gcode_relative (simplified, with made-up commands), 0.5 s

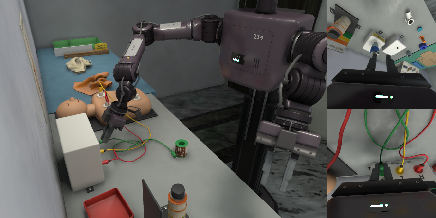R 616 -294 860, 48 -14 -87, 28 96 0, 13. L 563 338 1059, 48 14 -87, -29 96 0, 27. Base. Camera 994 456 1448, -60 -64 -49, -73 68 1

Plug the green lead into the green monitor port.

T1 G91 G1 X1.3 Y-0.2 Z0.5 A0.0 B0.0 C0.0 S0.3
T2 G91 G1 X0.0 Y0.3 Z-0.1
